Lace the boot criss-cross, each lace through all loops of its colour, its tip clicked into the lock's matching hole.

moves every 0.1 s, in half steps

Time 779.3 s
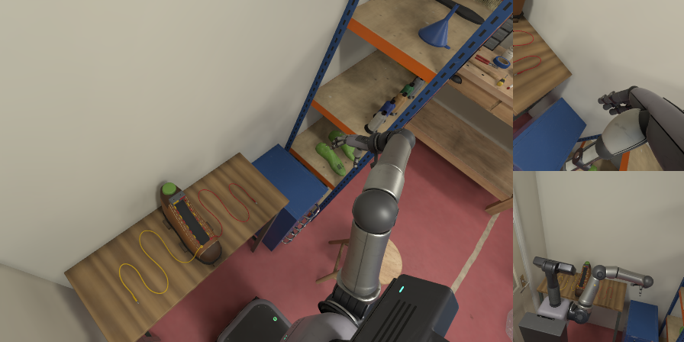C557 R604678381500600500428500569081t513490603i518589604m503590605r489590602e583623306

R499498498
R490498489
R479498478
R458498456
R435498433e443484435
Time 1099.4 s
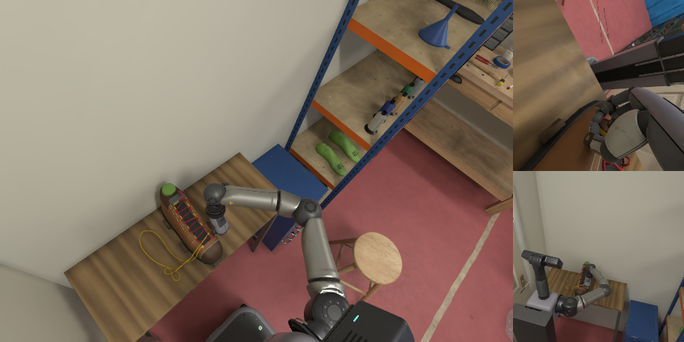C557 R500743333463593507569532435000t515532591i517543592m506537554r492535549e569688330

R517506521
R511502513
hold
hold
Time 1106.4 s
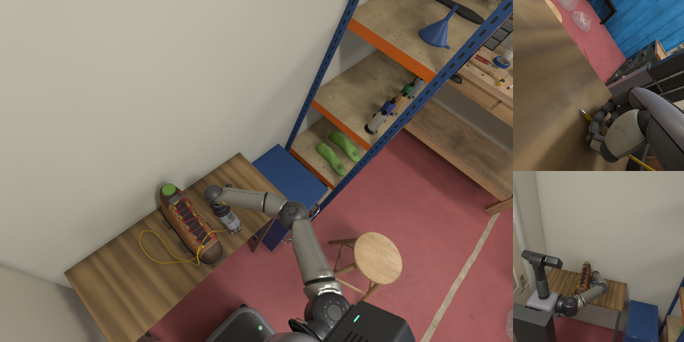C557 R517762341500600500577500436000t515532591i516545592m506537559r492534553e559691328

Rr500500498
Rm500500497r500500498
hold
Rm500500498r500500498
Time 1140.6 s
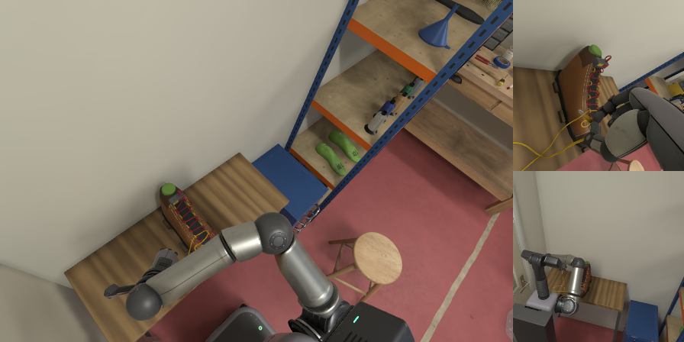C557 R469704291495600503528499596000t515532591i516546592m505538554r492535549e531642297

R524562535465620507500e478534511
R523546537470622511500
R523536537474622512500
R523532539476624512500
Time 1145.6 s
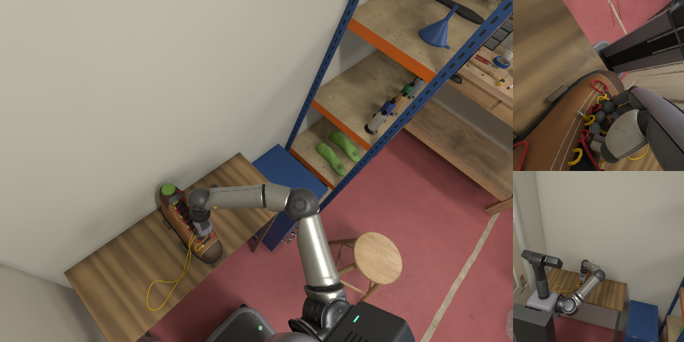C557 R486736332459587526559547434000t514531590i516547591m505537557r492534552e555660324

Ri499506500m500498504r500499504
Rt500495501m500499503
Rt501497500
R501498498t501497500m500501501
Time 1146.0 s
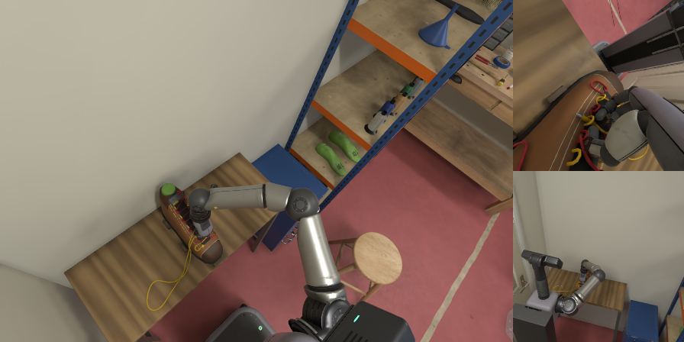C557 R486736331459587526559547434004t514527590i515552591m505535561r492534555e556660324

hold
R503492497m500501501
R505486495
R508480494t502499501m500501501
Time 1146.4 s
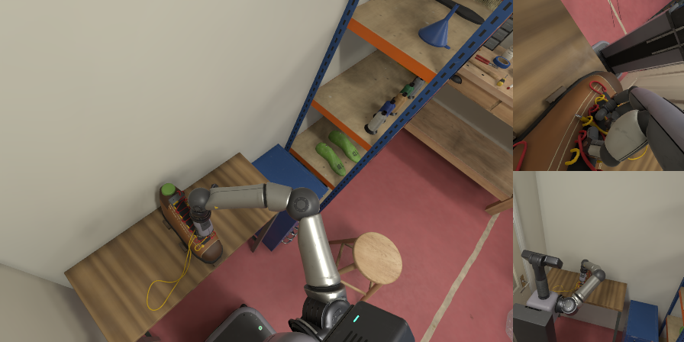C557 R486735331459587526559547434006t514525590i515552591m506536562r492534555e556660324

R508480492
R506484491t501501500
Rt499502500
R501494496
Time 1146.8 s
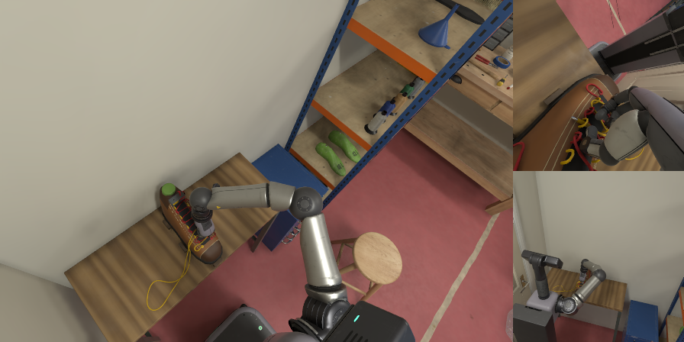C557 R487733330459587526559547434006t515526591i515552591m506537562r492534555e558658324

hold
hold
hold
R509500506494490509500
R514504516487478517500
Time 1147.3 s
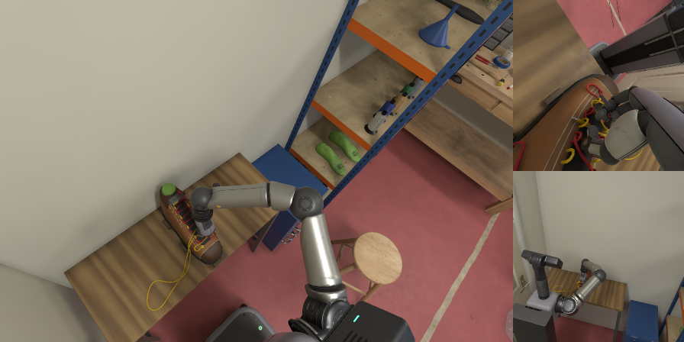C557 R488733331457587524559547435005t515527591i515552591m506537562r492534555e558658324

R518510526482470522500
R513516528481470524500
R504520522485478517500
R493522511
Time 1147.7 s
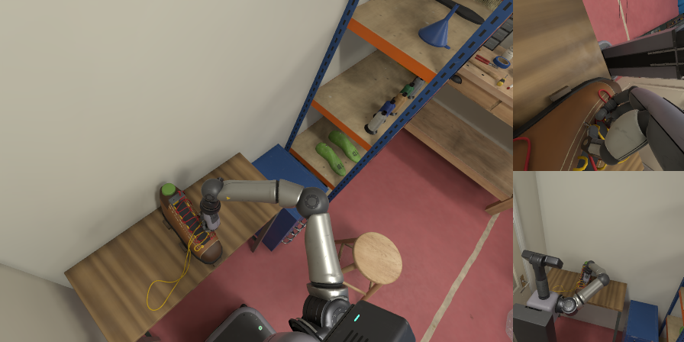C557 R489735335445583509563548439005t515527591i515552591m506537562r492534555e564664327

R491516504
R492510500499498502500
hold
hold
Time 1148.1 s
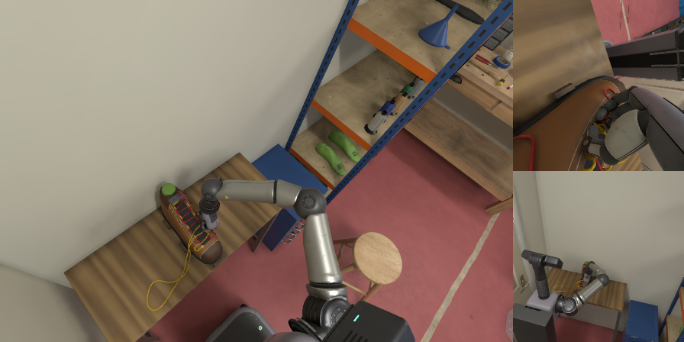C557 R488737335444582507563548440005t515527591i515552591m506537562r492534555e563666327

R501498496
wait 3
Rt500504499i501495500
hold
Rt500504500
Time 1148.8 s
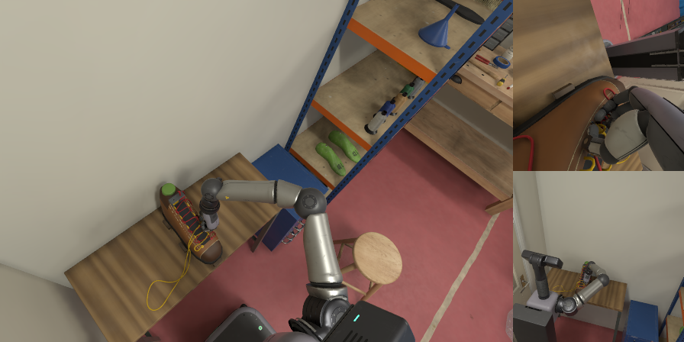C557 R488737335444582507563548440001t515529590i516549592m506537562r492534555e564665327

Ri500495500
Rt499503500
Rt499503500i500495500
Rt500499500i500499500
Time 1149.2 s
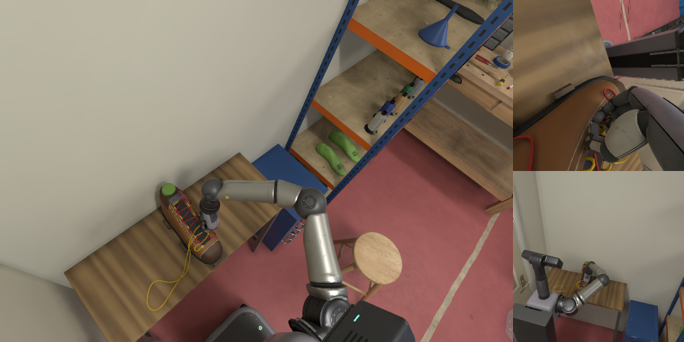C557 R488737335444582507563548440000t515531591i516545592m506537562r492534555e564665327

Rt500503498i501497498m500500499
Rt500505497i501495496m500500497r500500498
Ri501495497
Rm500500497r500500497
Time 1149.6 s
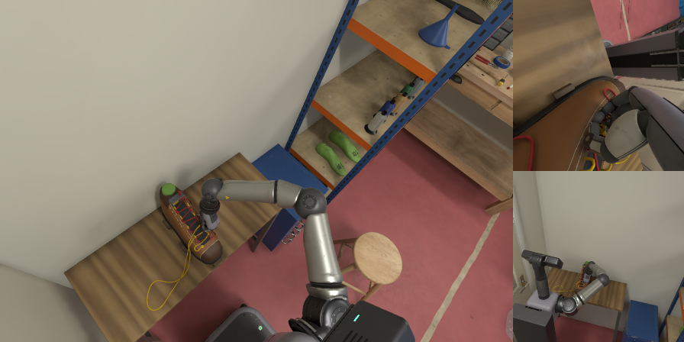C557 R488737335444582507563548440000t515531591i516545592m506537560r492534554e564665327

R499498498m500500497
Rr500500498
R501498498502500499500m500500497r500500498
R503500503505504495500
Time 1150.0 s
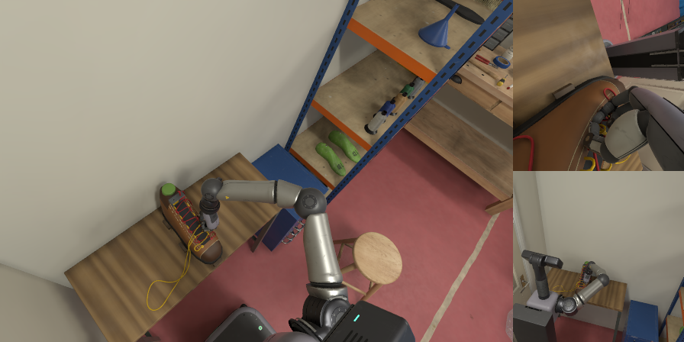C557 R488737335444582507563548440000t515531591i516545592m506537557r492534551e564665327

R508502510511506490500m500500498r500500498
R514504518514510487500
R517504523516512486500
R520506526513510489500m500501499r500501499
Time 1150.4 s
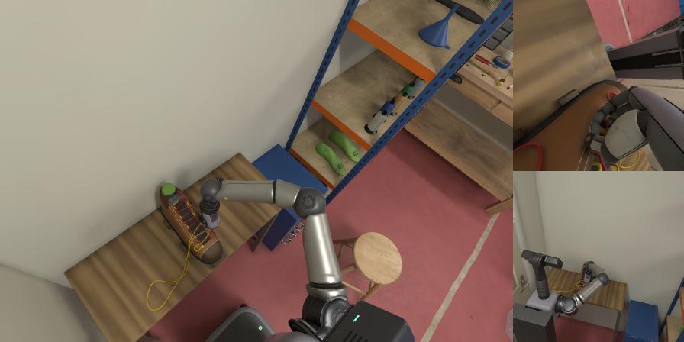C557 R490738337449585514564549440000t514532590i516544592m506537555r492534549e563664327

R522506527508506492500
R520506526
R517504521
R511502513
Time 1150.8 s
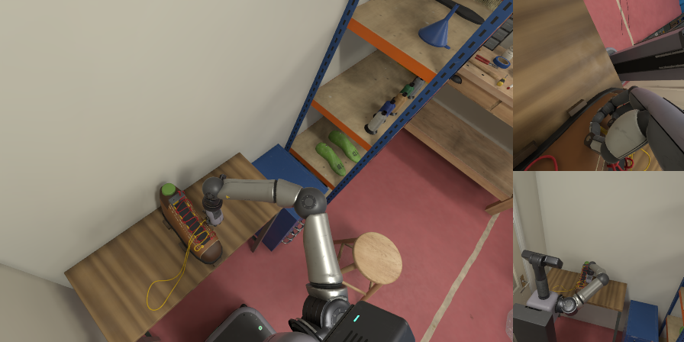C557 R493739342452586519564548440000t514532590i516544592m506538554r492535549e563664327

hold
hold
hold
R502500501
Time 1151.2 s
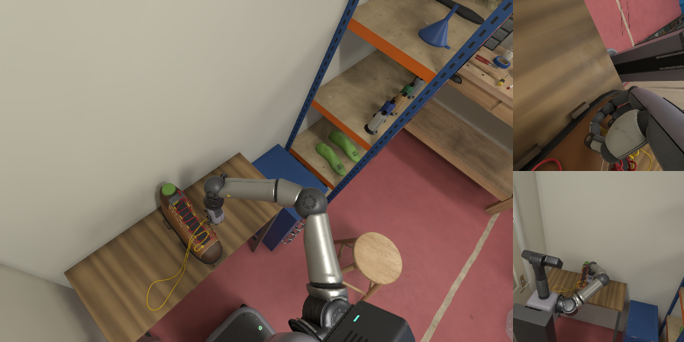C557 R494739343452586519564548440000t514532590i516544592m506538554r492535549e564664327

R512504507497500495500
R531510517491500487500
R559518534483502477500
R586528550476502467500
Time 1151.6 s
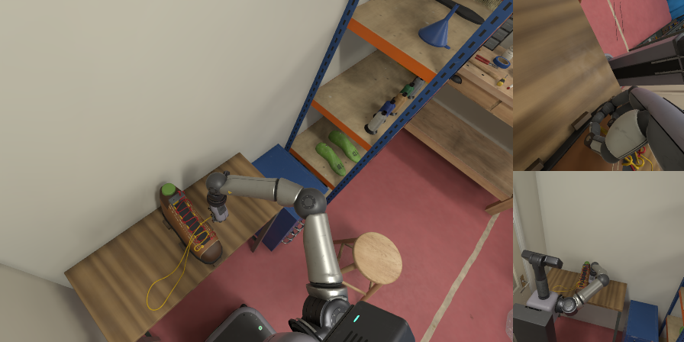C557 R499741346459590515567541438000t514532590i516544592m506538554r492535549e564666327

R608536562470502459500
R617542567467502454500
R609550558467502452500
R589554540473504453500
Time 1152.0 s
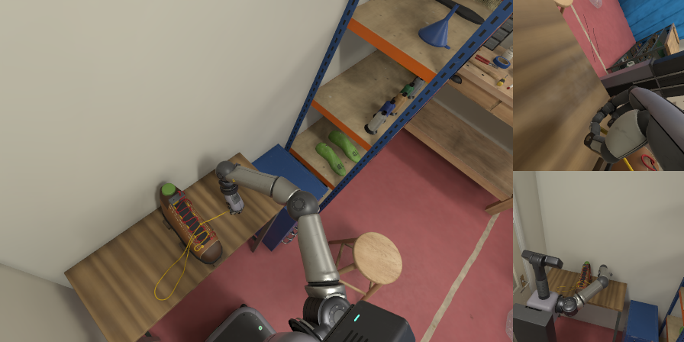C557 R517748356481598499572513432000t514532590i516544592m506538554r492535549e561673328

R545554508486502461500
R504550478500502471500
R472546457508500479500
R463544453512500485500
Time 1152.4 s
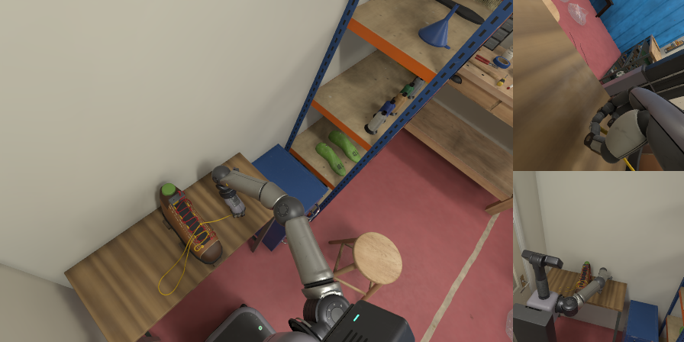C557 R519756354497600496573500431000t514532590i516544592m506538554r492535549e553681327

R469540463
R481534478506500493500
R492522490
hold
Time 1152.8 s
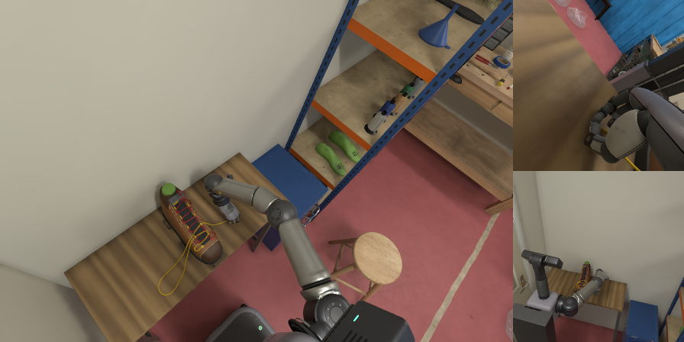C557 R516762350501600500573499431000t514532590i516544592m506538554r492535549e548684325

hold
R499500498
hold
hold
hold
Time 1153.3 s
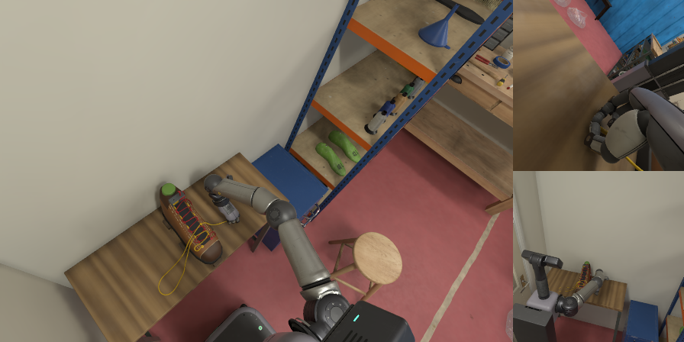C557 R516762350501600500573499431000t514532590i516544592m506538554r492535549e548685325

Rt501503499i501497498r500501500
Rt500501500i500499500r500501500
Rt500499500i500501500r500499500
Rt500498500i500502500r500499500
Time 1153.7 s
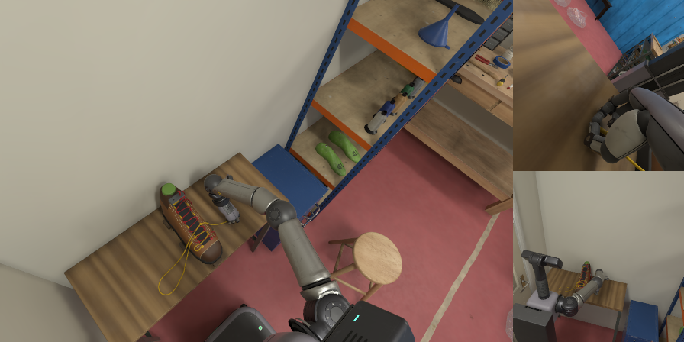C557 R516762350501600500573499431000t514532590i516544592m506538554r492535549e548685325

Rt500496500i500504500
Rt500495500i499507500m500499502r500500502
Rt500497500m500499504r500499504
Rm500500505r500499505
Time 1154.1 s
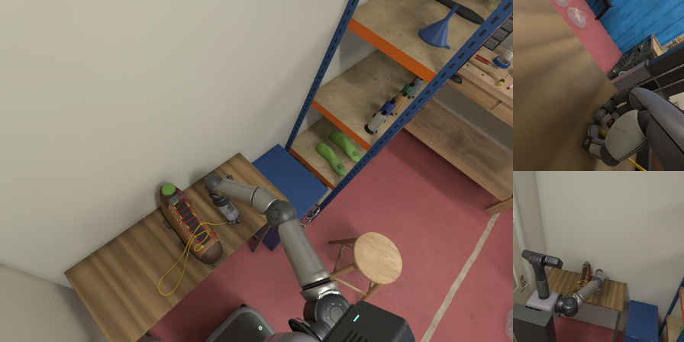C557 R516762350501600500573499431004t514527590i515551592m506537557r492534551e548685325

Rm500500505r500500504
Rm500500504r500500503
hold
hold
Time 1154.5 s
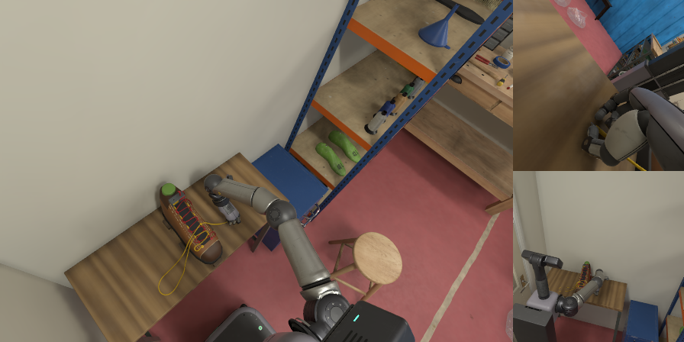C557 R516762350501600500573499431005t514527590i515552592m506537562r492534555e548685325

hold
hold
hold
hold
R499496496
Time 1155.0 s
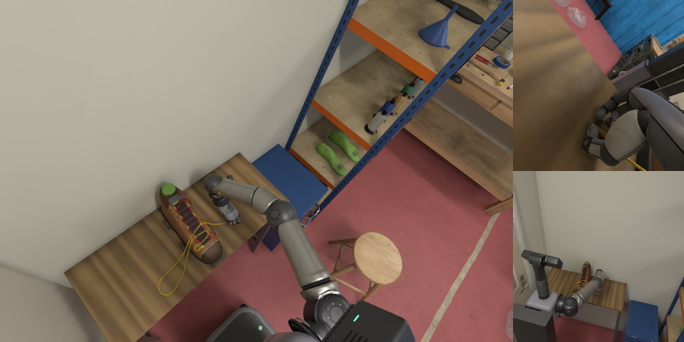C557 R516762350501600500573499431005t514527590i515552592m506537562r492534555e548685325

R494488490
R490480485
R480478476
R475482470
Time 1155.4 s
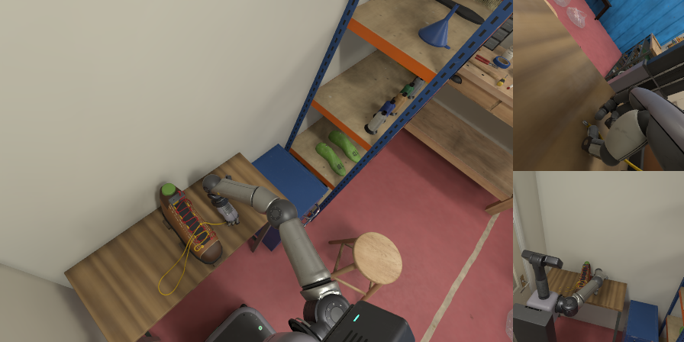C557 R514760348501600500573500431005t514527590i515552592m506537562r492534555e548683325

R478490475
R486494484
hold
hold
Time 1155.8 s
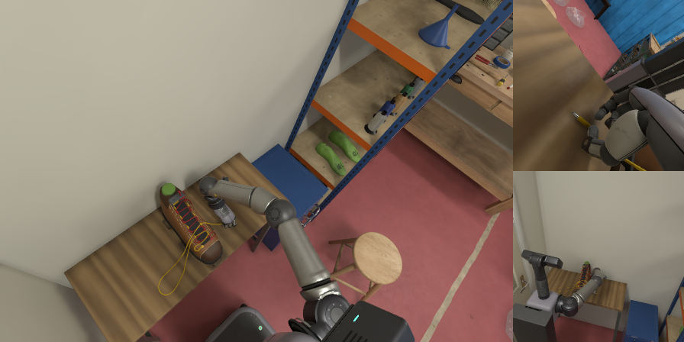C557 R512759346501600500573499431005t514527590i515552592m506537562r492534555e547682325

hold
R501502496500488500500
R503508497500476500500
R505516497502474501500
R503522497502478501500
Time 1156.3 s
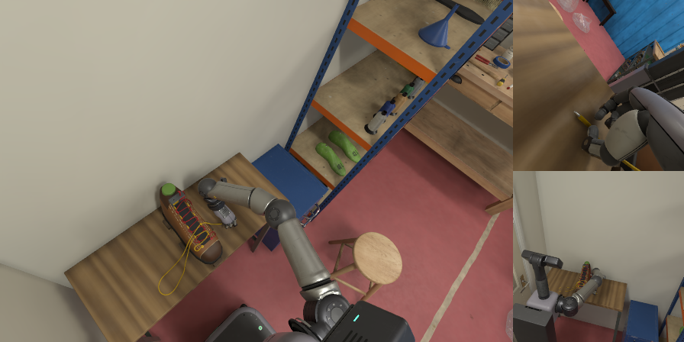C557 R512760346500600500578499438005t514527590i515552592m506537562r492534555e546682324

R503518497
hold
hold
hold
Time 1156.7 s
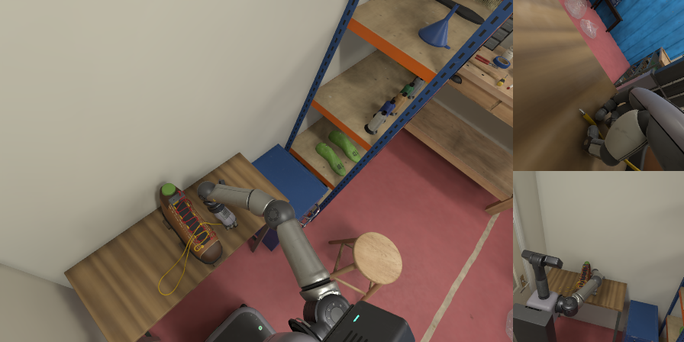C557 R513762346500600500581500442004t514527590i515551592m506537562r492534555e546683324

hold
hold
Rt500505500i500495500
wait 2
Rt500503500i500496500
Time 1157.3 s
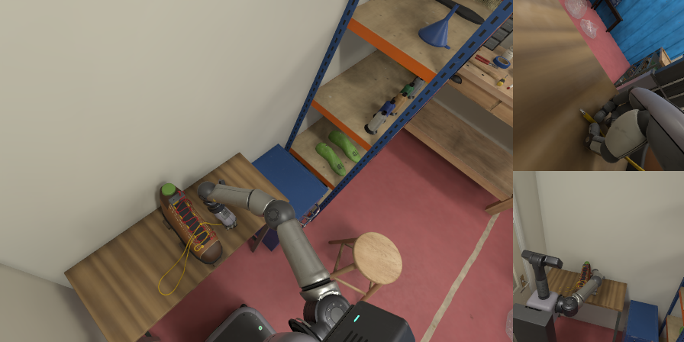C557 R513763346500600500581500442000t514531590i516547591m506537562r492534555e546683324

Rt500503500i500496500
Rt500499500i500500501
Rt501503498i501497498r500500499
Rt501504498i501496498m500500497r500500497
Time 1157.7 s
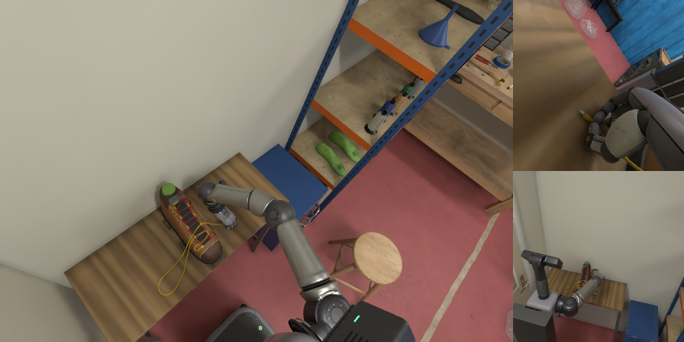C557 R513762346500600500581500442000t514532591i516546592m506537562r492534555e546683324

hold
hold
Rm500500497r500500498
R499490498r500500498
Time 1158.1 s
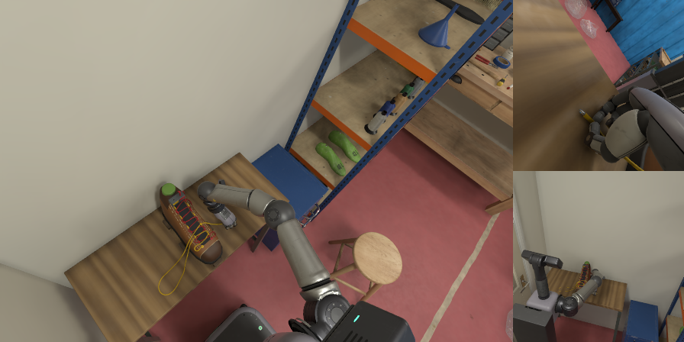C557 R513762346500600500581500442000t515532590i516545592m506537558r492534551e546683324

R499472498m500500497r500500498
R501436498500496500500
R502396499500492500500m500500498r500501498
R507362506500474500500
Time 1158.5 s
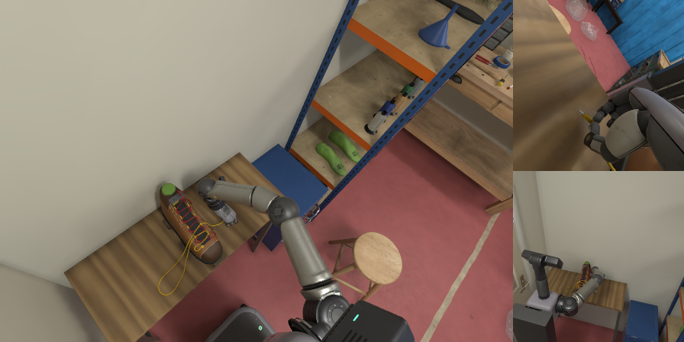C557 R513753346500600500583500444000t515532590i516545592m506537555r492534549e548678325

R512342516500448500500
R519336528498420499500
R524338535498398499500r499501499e537384477
R525340538501386498500e542378468
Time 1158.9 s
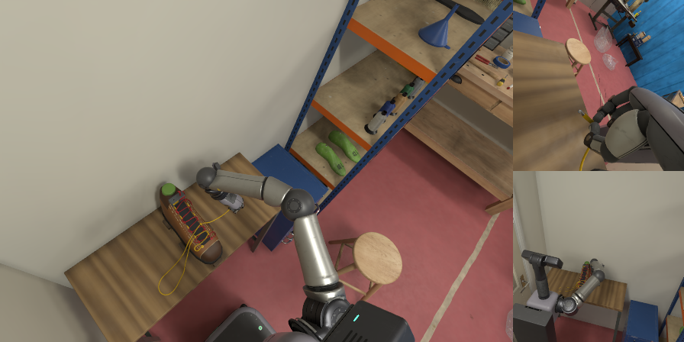C557 R515729351499600500598501481000t514532591i516545592m506537555r491535548e554663324

R524340535505380495500e550370453
R522338527510378492500e565378449
R518336519518378488500
R512332507526380486500
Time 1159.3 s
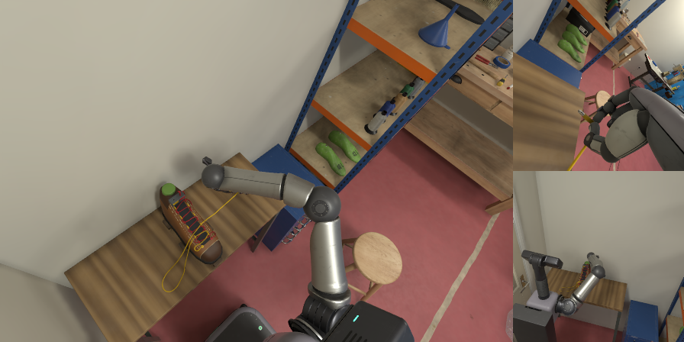C557 R518705356501600506590497543000t514532591i516545592m506537555r491536548e563644317

R507330496535382485500
R502328486543384485500e621442452
R499326479547386486500e630464456
R498324475551388487500e638502479
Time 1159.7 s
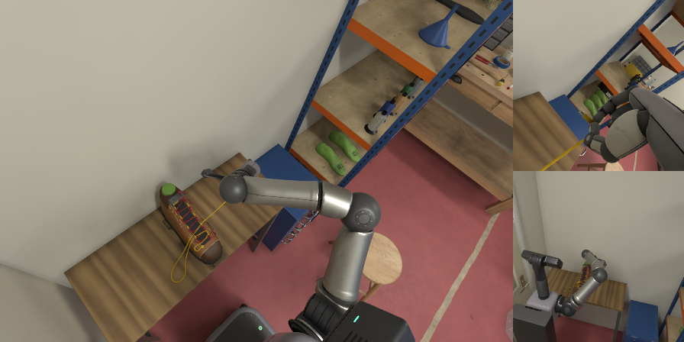C557 R519679355498596527548477585000t514532591i516545592m506537555r491536548e580633309

R497322472555392488500e638542502
R500322471560400493500e624576523
R501320471562412500500e603592534
R506318471566428509500e576594535
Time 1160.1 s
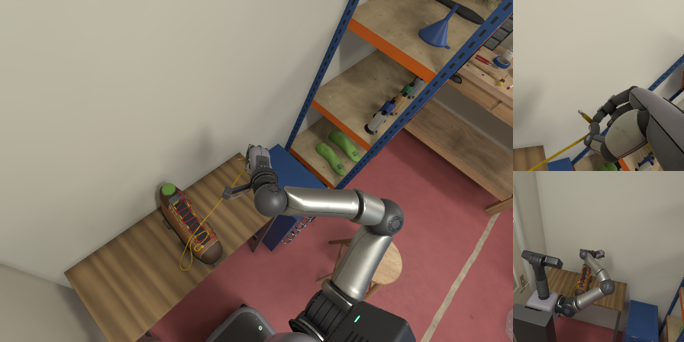C557 R518652352480585549500450587000t514532591i516545592m506537555r491536548e599641311

R510318470567442520500e551584532
R513320468568460533500e532568527
R513322466569474545500e518544517
R511326466565486557500
